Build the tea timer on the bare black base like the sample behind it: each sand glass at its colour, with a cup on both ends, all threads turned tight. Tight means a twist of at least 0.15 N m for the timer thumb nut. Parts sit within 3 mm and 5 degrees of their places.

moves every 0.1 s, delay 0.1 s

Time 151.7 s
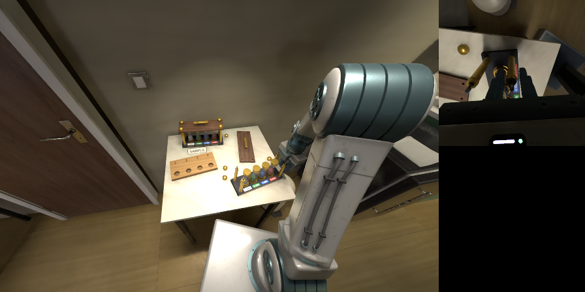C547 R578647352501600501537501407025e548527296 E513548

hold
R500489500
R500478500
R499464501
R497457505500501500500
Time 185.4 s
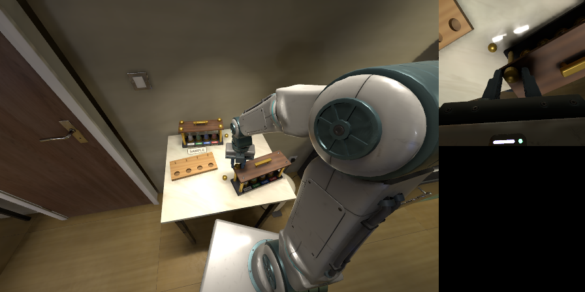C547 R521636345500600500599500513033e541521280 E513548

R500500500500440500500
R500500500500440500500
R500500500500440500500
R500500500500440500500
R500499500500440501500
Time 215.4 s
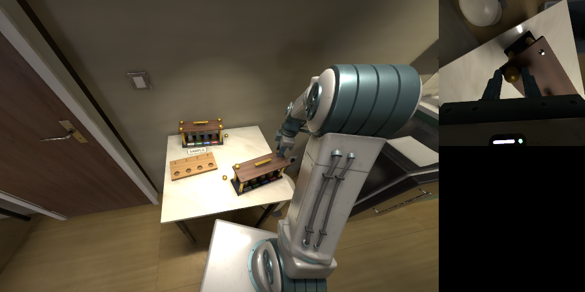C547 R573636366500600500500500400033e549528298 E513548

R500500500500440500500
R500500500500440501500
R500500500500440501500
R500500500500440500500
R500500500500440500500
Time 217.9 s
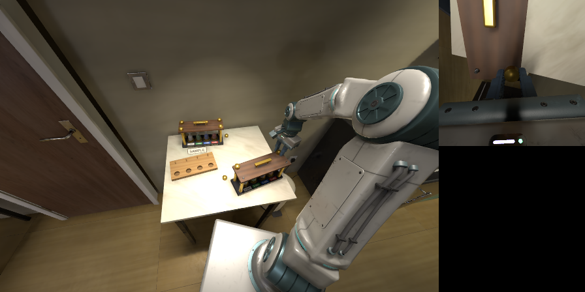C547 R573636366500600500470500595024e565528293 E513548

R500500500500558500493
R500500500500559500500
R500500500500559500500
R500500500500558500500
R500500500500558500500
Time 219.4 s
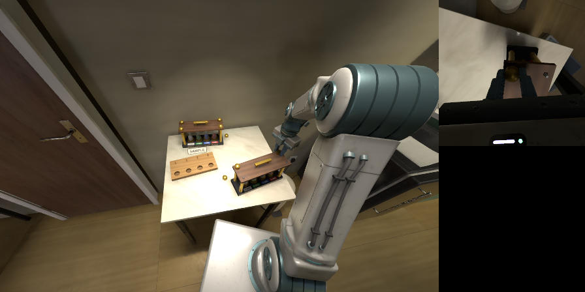C547 R573636366500600500532500405024e550527297 E513548

R501500500500557500500
R501500500499552499500
R501500500499545499500
R501500500500537500500
R501500499500530500500
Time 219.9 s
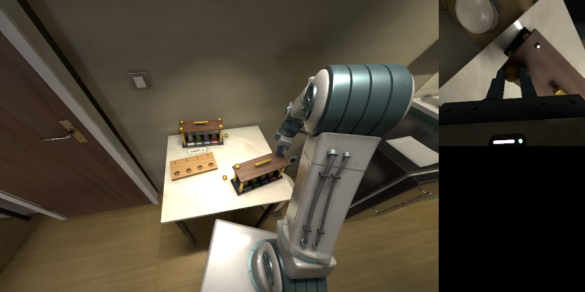C547 R573636366500600500449500414024e546528299 E513548

R500500500500491500500
hold
hold
hold
hold
R500500500500504500500
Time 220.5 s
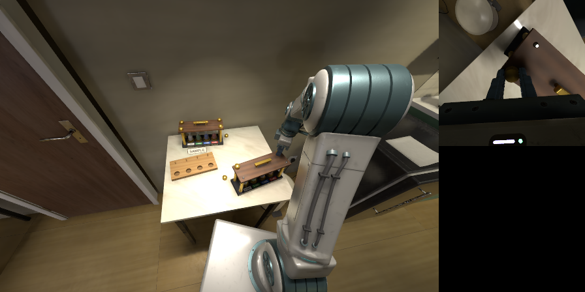C547 R573636366500600500456500410024e546528298 E513548

R500500500500508500500
R500500500500510500500
R500500500500509500500
hold
R500500500500503500500
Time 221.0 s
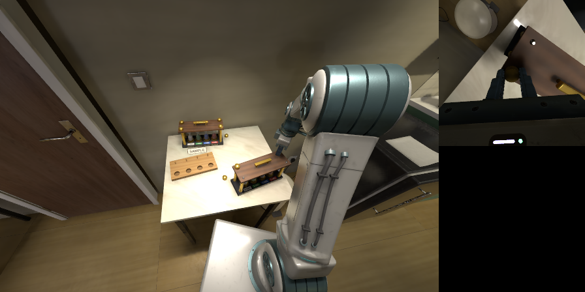C547 R573636366500600500446500416024e546528299 E513548

hold
hold
R500500500500501500511
hold
R500498500
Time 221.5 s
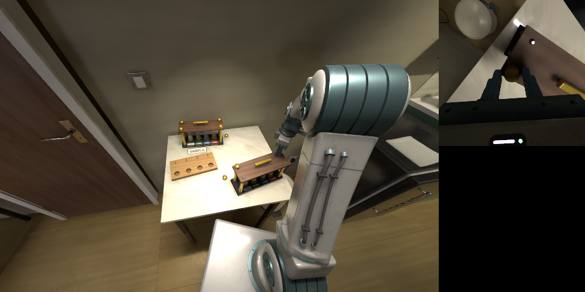C547 R573636366500600500445500417035e546528299 E513548

R501490500
R499480499500499500500
R490471497500492500500
R478468496500483501500
R468473495500472502500
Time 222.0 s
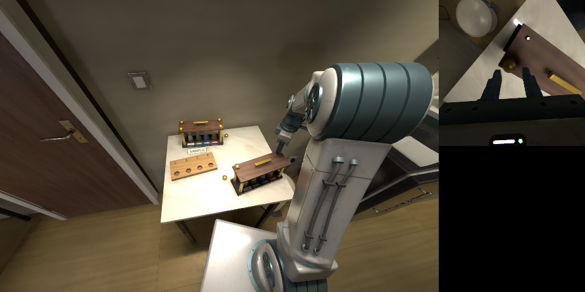C547 R569626365500600500455500411035e545525291 E513548

R464482493500465503503
R464488492500461503500
R465491492500460503500
R466493493500461503500
R467494493499461503500
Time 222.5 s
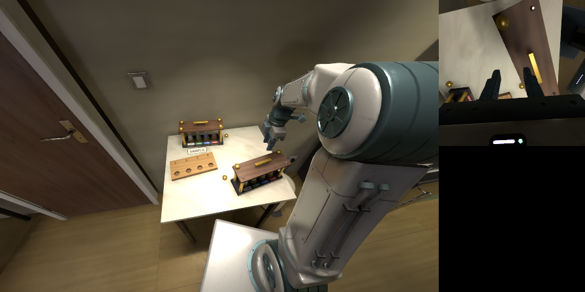C547 R552619361496600499514500401038e544522284 E513548

R469494493499461503500
R470494493498461503500
R470494493498461503500
R470495493498461503500
R470495492497461502500
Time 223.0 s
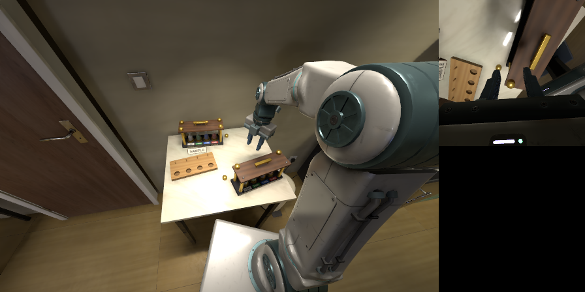C547 R534616357494600492579500439038e542522282 E513548

R470495492497460501500
R469497493497460501500
R468501493497461501500
R468509493497461501500
R469517493497462500500
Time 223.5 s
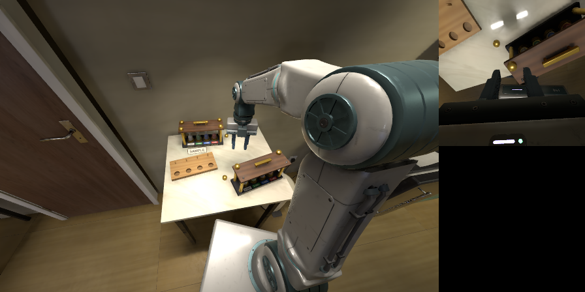C547 R518616353501599485600500505038e539523285 E513548

R473530493498466500500
R478541495498472500500
R486550497499483500500
R492554498
R497555498
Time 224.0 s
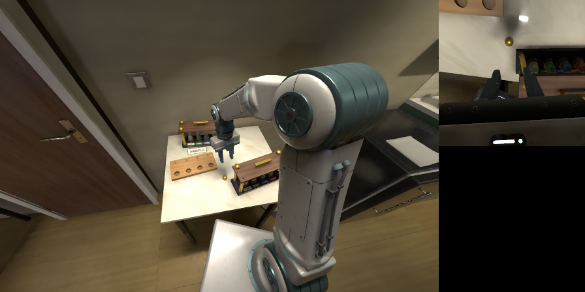C547 R508638351508598484590499544038e533528296 E513548

R499554499
R500548500
R500541500
R500529500
R501519500
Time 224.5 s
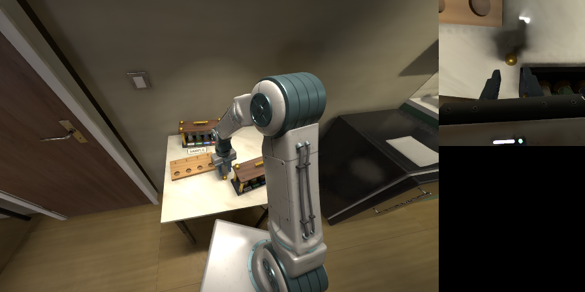C547 R508660351508598484590500544038e529535308 E513548

R501509500
hold
R500500500
hold
R500501500
R500505499
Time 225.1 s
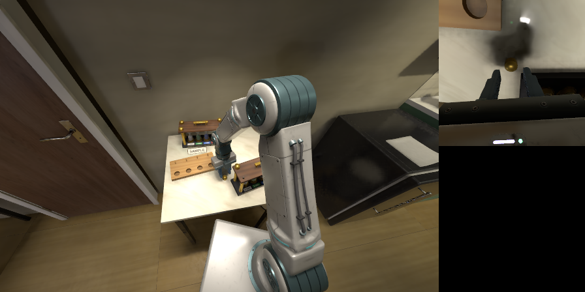C547 R508663351508598484590499544038e528537311 E513548

R500511499
R500515499
R500516500
R500512500
R500507500
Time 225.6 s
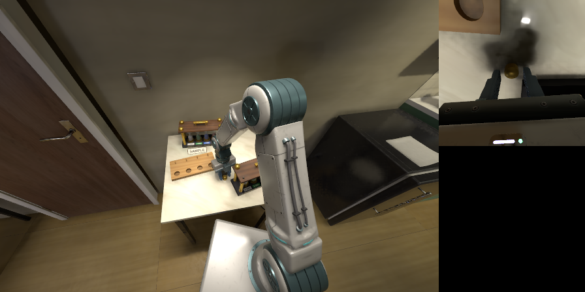C547 R508670351508598484590499544038e526540315 E513548

hold
hold
R500500500500500500483
hold
hold
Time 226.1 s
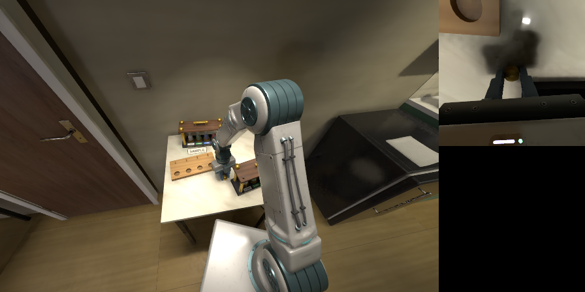C547 R508671351508598484590499544024e526541315 E513548

hold
hold
R500500500500500500495
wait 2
R500490500
R500478500
R500465500
R500457500
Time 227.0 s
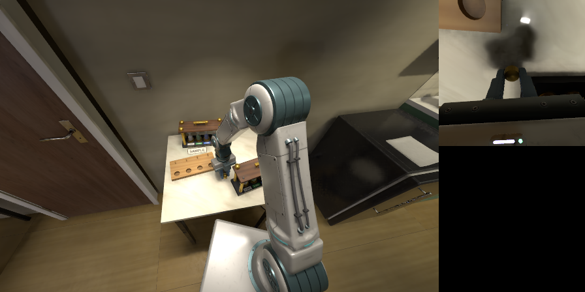C547 R508665351508598484590499544024e527538313 E513548

R500451501
R501448500
R501446500
R501446500499498500500
R502452499499487500500
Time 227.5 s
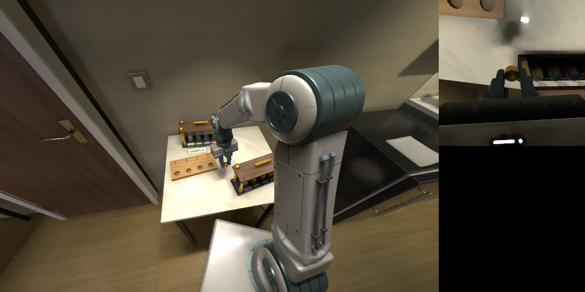C547 R508636351508598484589500545024e534527295 E513548

R504459497500476500500
R505467496500467500500
R506472495500463500500
R508478494499462500500
R510481492499462500500
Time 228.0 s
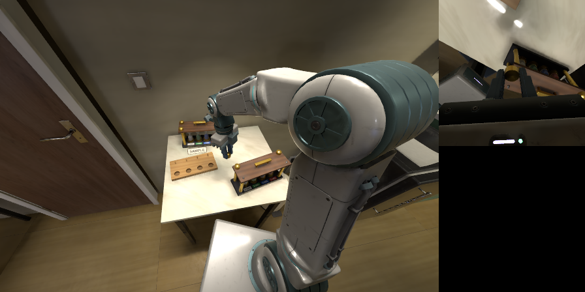C547 R511619348515598491552500586024e537522283 E513548

R512486489500462500500
R513491487500461500500
R514497486500461500500
R513502486500462500500
R513506485500462500500
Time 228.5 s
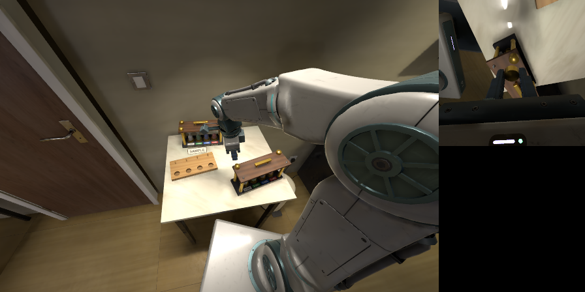C547 R517615342517598503485500599024e541519269 E513548

R514508485500462500500
R515510484500461500500
R514512484499462500500
R512513485499467500500
R510514487500473500500
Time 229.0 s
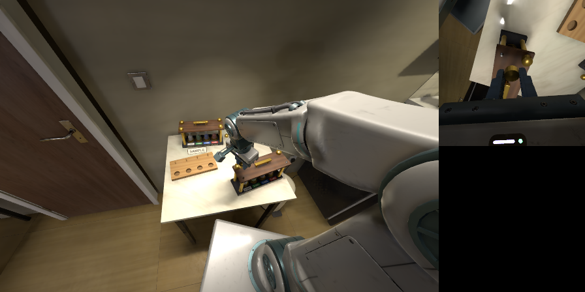C547 R524621334512598513428500569024e543519256 E513548

R507513492500483500500
R504511496500491500500
hold
R500502499
hold
